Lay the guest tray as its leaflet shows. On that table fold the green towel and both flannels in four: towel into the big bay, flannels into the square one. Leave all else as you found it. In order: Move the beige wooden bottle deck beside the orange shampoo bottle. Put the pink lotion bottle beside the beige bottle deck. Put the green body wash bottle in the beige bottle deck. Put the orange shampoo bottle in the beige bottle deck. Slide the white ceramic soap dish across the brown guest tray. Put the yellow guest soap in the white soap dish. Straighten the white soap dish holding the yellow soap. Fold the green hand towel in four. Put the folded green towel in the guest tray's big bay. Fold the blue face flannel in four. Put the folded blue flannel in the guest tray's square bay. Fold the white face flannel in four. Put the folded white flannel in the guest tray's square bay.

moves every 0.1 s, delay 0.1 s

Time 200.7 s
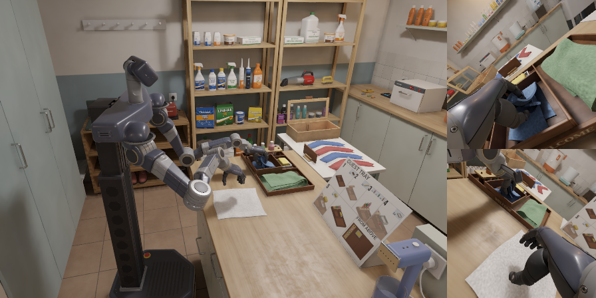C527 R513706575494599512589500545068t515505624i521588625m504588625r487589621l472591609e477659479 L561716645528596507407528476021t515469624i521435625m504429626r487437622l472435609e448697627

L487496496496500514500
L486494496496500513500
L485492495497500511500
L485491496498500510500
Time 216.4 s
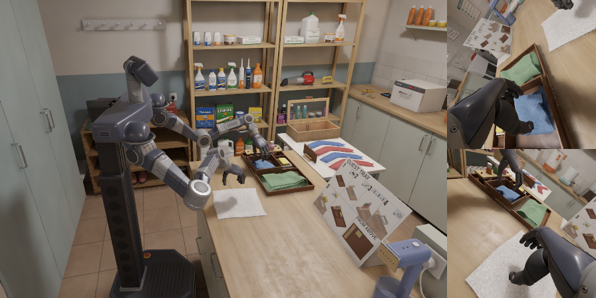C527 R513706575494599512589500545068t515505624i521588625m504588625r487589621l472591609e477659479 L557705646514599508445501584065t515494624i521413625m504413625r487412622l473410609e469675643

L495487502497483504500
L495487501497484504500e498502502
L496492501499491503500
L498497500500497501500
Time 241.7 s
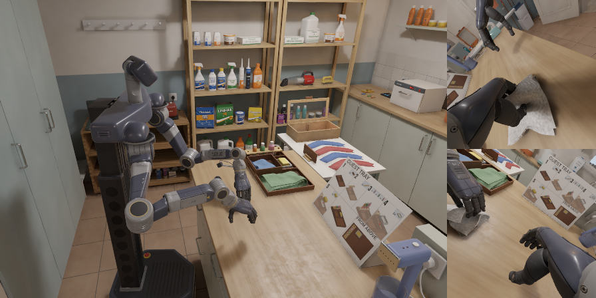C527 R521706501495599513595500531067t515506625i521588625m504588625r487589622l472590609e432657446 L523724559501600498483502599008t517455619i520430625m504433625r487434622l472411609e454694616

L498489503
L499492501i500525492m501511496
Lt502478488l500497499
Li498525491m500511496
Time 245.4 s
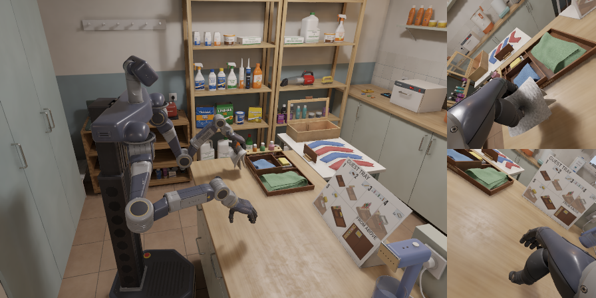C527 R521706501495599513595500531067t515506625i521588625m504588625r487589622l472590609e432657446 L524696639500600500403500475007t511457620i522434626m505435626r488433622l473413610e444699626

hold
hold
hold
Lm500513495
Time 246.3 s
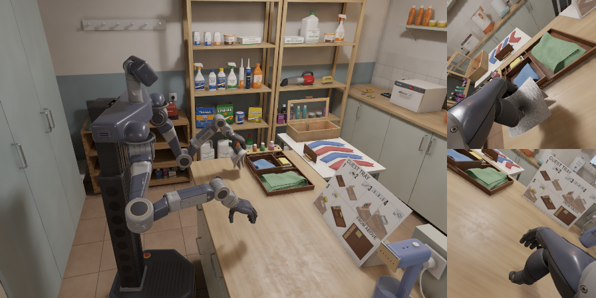C527 R521706501495599513595500531067t515506625i521588625m504588625r487589622l472590609e432657446 L524696638500600500403500475007t511457620i521434626m504435626r488433622l473413610e444699626

hold
L517503505500500501500
L534507509499500503500
L541509510499500504500
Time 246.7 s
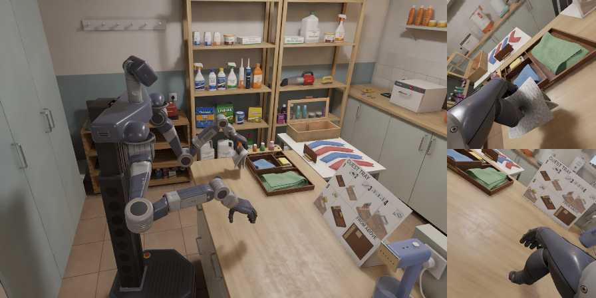C527 R521706501495599513595500531067t515506625i521588625m504588625r487589622l472590609e432657446 L529698640498600500403498475007t511457620i521434626m504435626r488433622l473413610e446698626

L540509510499500504500
L537509509499500504500
L534508509499499504500t509472485
L531509508498499505500
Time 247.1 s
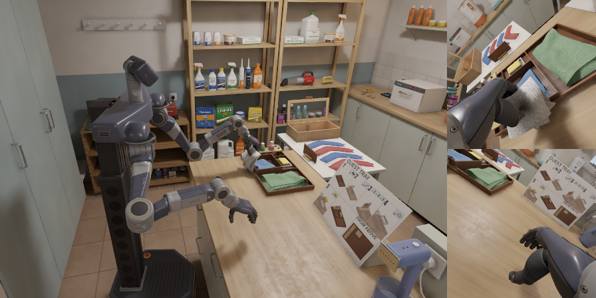C527 R522706501495599513595500531067t515506625i521588625m504588625r487589622l472590609e432657446 L546702644491600498404490475007t511458620i521435626m504435626r488433622l473413610e459690629

L530510508498500505500m500513494
L527512508499500505500
L523514507499500504500
L521515506499500503500
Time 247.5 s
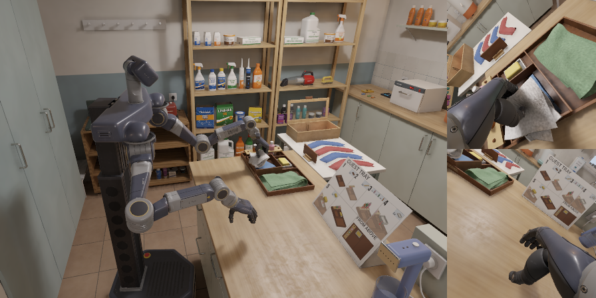C527 R522706501495599513595500531067t515506625i521588625m504588625r487589622l472590609e432657446 L559707647482598495405481475008t511458621i521435626m503436626r488434622l473413610e470678632

L518513506499500503500
L510507504
L502502501
hold
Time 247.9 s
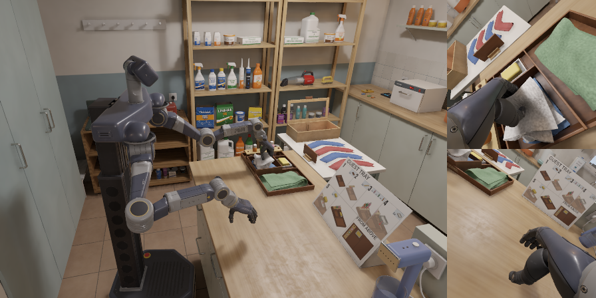C527 R521706501495599513595500531067t515506625i521588625m504588625r487589622l472590609e432657446 L566712649478597494406477476008t511458621i521435626m503436626r488434622l473413610e476669633

hold
hold
hold
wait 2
L504501502
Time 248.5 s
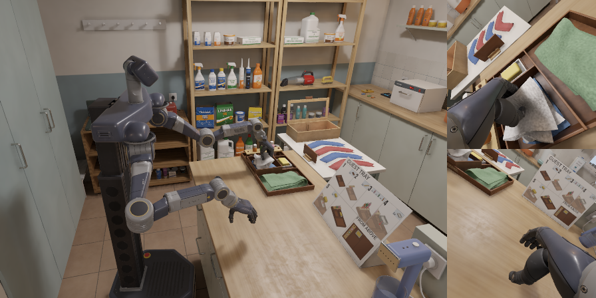C527 R521706501495599513595500531067t515506625i521588625m504588625r487589622l472590609e432657446 L566712648478597494406477476008t511458621i521435626m503436626r488434622l473413610e476669633

L508502503m501513495
L505499502t507483492i499516494m501507497r500502499l499500500
L501498501t505506501i500500498m501496499r500494500l499501500
L499497501t504523503i500489499m501488499r500489500l500508500
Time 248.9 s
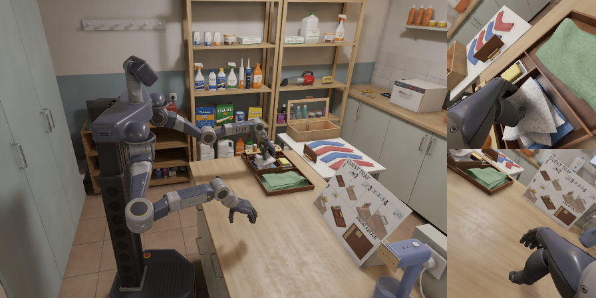C527 R522706501495599513595500531067t515506625i521588625m504588625r487589622l472590609e432657446 L568712649478597494406477476008t511459621i521435626m504435626r488433622l473414610e478666634

L499497500t504526504i500488500m500487500r499490500l500505499
L498497500t502525502i500488500m500490500l500502499
L498497500t500510501i500496500m500497500r500498500l499498499
L498497501t500501500l500500499
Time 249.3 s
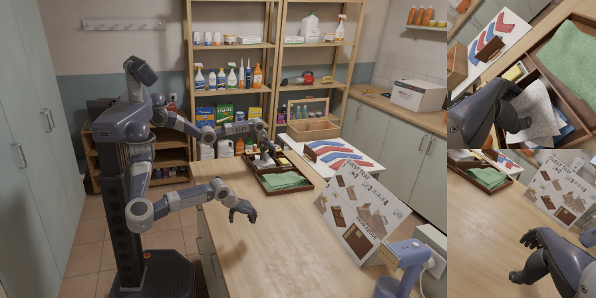C527 R521706501495599513595500531067t515506625i521588625m504588625r487589622l472590609e432657446 L568711649478597494406478476049t515486624i521422625m504422625r487422622l473420610e478666634

L499497501501500499500
L501495501502500494500i500501500
L503495501503500488500t500499500
L505495502503500485500
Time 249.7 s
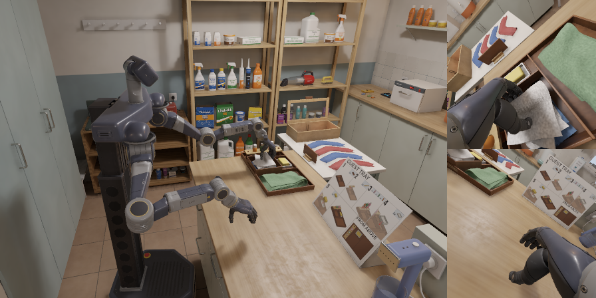C527 R522706501495599513595501531067t515506625i521588625m504588625r487589622l472590609e432657446 L569710650485599496404484475047t515484624i521422625m504422625r488422622l473421609e477668633

L507494502504500485500
L509494503504500485500
L509493503503500487500
L505484502501500493500
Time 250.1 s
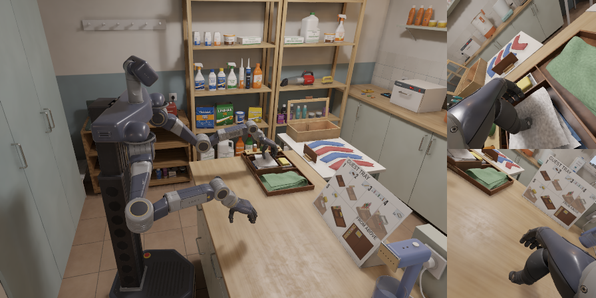C527 R521706501495599513595500531067t515506625i521588625m504588625r487589622l472590609e432657446 L574708651507600502403508475046t515484624i521423625m504423625r488422622l473421609e471678632

L502473501500500499500
L499468501499500503500
L497469500499500504500
L497481500
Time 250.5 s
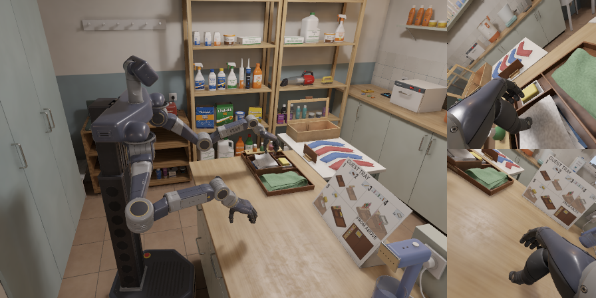C527 R521706501495599513595500531067t515506625i521588625m504588625r487589622l472590609e432657446 L575696651508600502404509475046t515484624i521423625m504423625r488422622l473421609e472675632

L498493500
hold
hold
hold
L492505500500501501500t500495500i500505500m500505500r500505500l500504500
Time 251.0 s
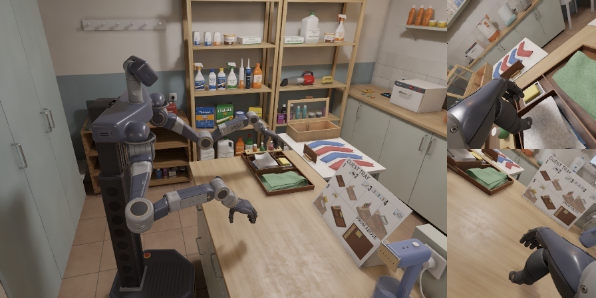C527 R521706501495599513595500531067t515506625i521588625m504588625r487589622l472590609e432657446 L575693651507600502403507475046t515484624i521423625m504423625r488422622l473421609e474673633

L486510500l500506500
L483512500500501501500t500495500i500505500m500505500r500506500
L483511500499502501500t500492500i500508500m500508500r500509500l500506500
L483512500499502501500t500497500i500501500m500501500r500506500
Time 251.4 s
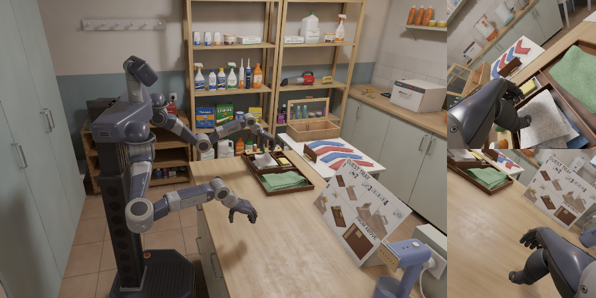C527 R521706501495599513595500531067t515506625i521588625m504588625r487589622l472590609e432657446 L569697650506600502403506477036t516479624i521428625m504428625r488428622l472426609e471677632

L483512500500502501500t501486497i500507499m500503499r500505500l500505500
L484512500t499495500i500506500m500506500r500506500l500506500
L485512500500501501500t499490500i500511500m500511500l500508500
L488513500499501501500i500506500m500510500r500506500l500505500
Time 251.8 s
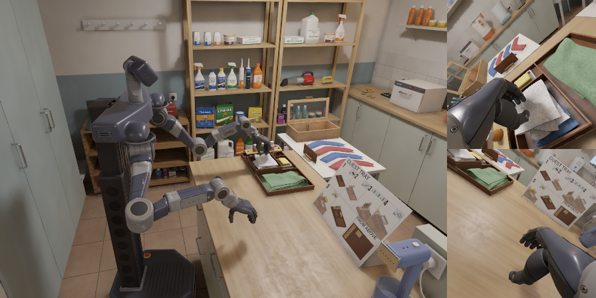C527 R521706501495599513595500531067t515506625i521588625m504588625r487589622l472590609e432657446 L562703650505600501402505479019t515469624i521436625m504434625r488436622l472433609e465684632

L492515500499501501500t501491498i500505499m500501499r500504500l500505500
L496516500500501500500t500499500i500503500m500502500r500504500
L498517500500501500500t501493498i500504499m500502500
L498517500500501500500t502481492i499511496m500507498
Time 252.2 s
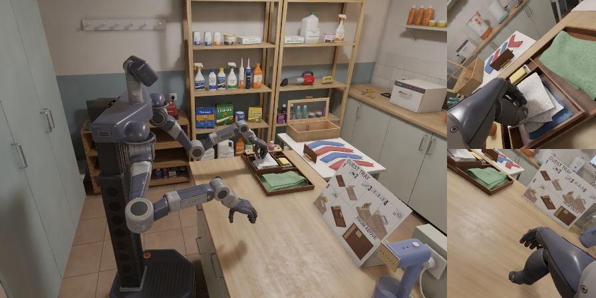C527 R521706501495599513595500531067t515506625i521588625m504588625r487589622l472590609e432657446 L560710650504600501402504481006t515463623i521442625m504440625r488441622l472439609e461687631

L498515500t500499500i500501500m499500500r500503500l500503500
L500509498500497500500t500495498i500503499m500501499r500504500l500505500
L501503495500494500500t502489495i500509497m500502499
L501500494500493500500r500503499
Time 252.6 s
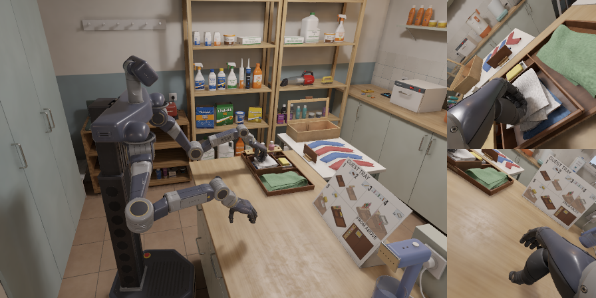C527 R521706501495599513595500531067t515506625i521588625m504588625r487589622l472590609e432657446 L560715650504600501403504478000t515456621i521446624m504444624r488445622l472443609e459689631

L501501494500493500500t502490497i499507498
L501501494500493500500t502493498i499506498m500501500l500501500
L501499494500493500500t502495498r500502500
L500491496500495500500t501497499i500505499m500500501l500502500
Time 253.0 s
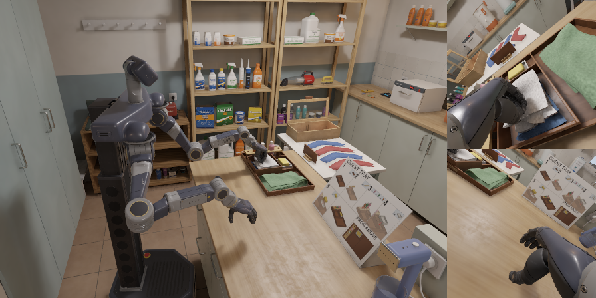C527 R521706501495599513595500531067t515506625i521588625m504588625r487589622l472590609e432657446 L560715647503600501405504468000t515454621i521446624m504446623r488447621l472445609e460689628

L499483498t501500500i500503499r500502500
L498479500t501502501i500502499m500499501
L496477501500501500500t500512503i500493501m500494502r500491500l500491500
L491474499500503499500t500513503i500491501m500492501r500488500l500490500
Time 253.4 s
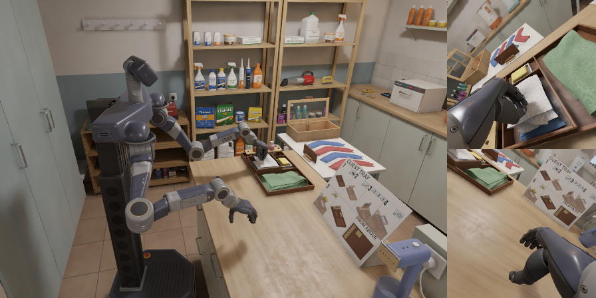C527 R522706501495599513595501531067t515506625i521588625m504588625r487589622l472590609e432657446 L560708646503600502406504465000t515457622i521446624m504445624r488449621l472446609e462688628

L486471498501505497500t500509502i500494501m500495501r500491500
L483471497501507497500t500512500i500490500m500490500r500490500l500489500
L483473496501507497500r500492500l500491500
L489483498t500507500l501493500
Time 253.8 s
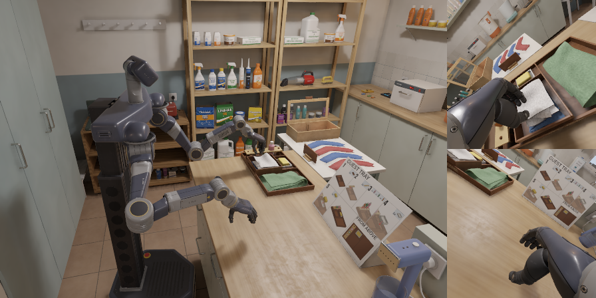C527 R521706501495599513595500531067t515506625i521588625m504588625r487589622l472590609e432657446 L555696645507600502404508473021t515471624i521435625m504435625r488435621l472433609e461688628

hold
hold
hold
hold
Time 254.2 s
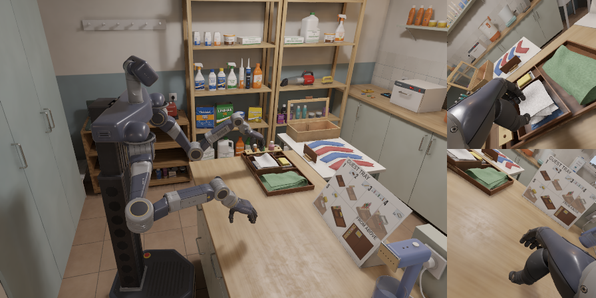C527 R522706501495599513595501531067t515506625i521588625m504588625r487589622l472590609e432657446 L553693644508600503404509475030t515476624i521431625m504431625r488431621l473429609e460689628

hold
L484496494t500504500i500496500m500496500r500495500l500495500
L469493488500501499500r500496500l500496500
L463492486t500508500i500492500m500492500r500492500l500492500
L463491486500500499500t501503500i500497500m500497500r500498500l500498500
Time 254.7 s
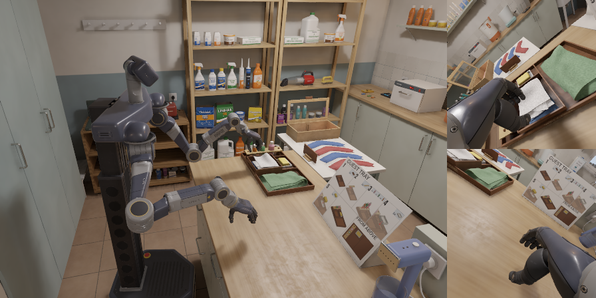C527 R522706501495599513595501531067t515506625i521588625m504588625r487589622l472590609e432657446 L547692642509600503404510475035t514478624i521428625m504428625r488427621l473425609e456692627

L464492486500500499500t501508500i500492500m500492500r500492500l500492500
L464493487500500499500t500503500i500497500m500498500r500497500l500497500
L464492487t500510500i500491500m500491500r500490500l500493500
L463492486500500500500t500503500i500498500m500498500r500498500l500498500
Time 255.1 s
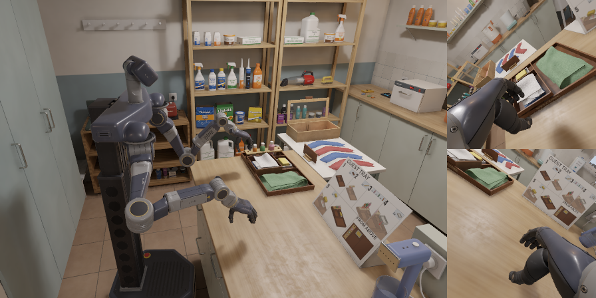C527 R521706501495599513595500531067t515506625i521588625m504588625r487589622l472590609e432657446 L531688635511599503404512475049t515485625i521421625m504420625r488420622l472418609e448697625

L463492486500500499500t500510500i500490500m500490500r500491500l500491499
L464492487t500503500i500497500m500497500r500498500l500497500
L464492487500500500500t500510500i500490500m500490500r500490500l501494498
L466493487500500500500r500492500l500494498
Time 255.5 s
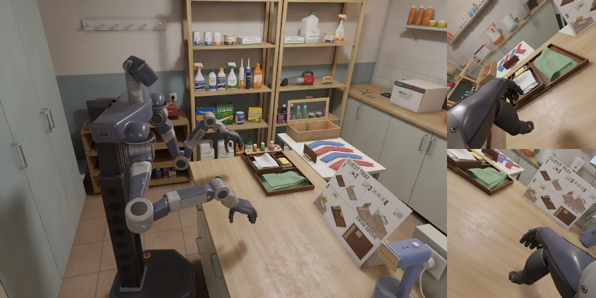C527 R521706501495599513595500531067t515506625i521588625m504588625r487589622l472590609e432657446 L515685629513599503404514475065t515493625i521413626m504413626r487413622l472410609e440701623

L479496493l500495498
L492499498500500500500
Lt500501500l500499500
L500500501m500499500
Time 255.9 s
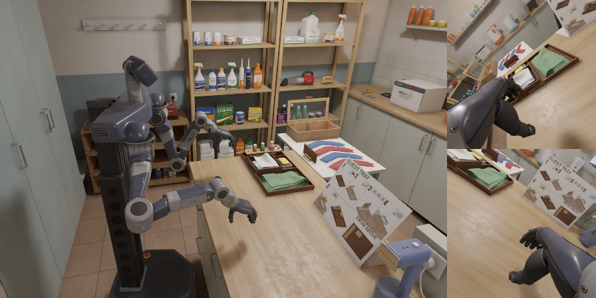C527 R521706501495599513595500531067t515506625i521588625m504588625r487589622l472590609e432657446 L506683626514599504404514475078t515500625i521407626m504406626r487405622l472406607e435703622

hold
hold
hold
hold
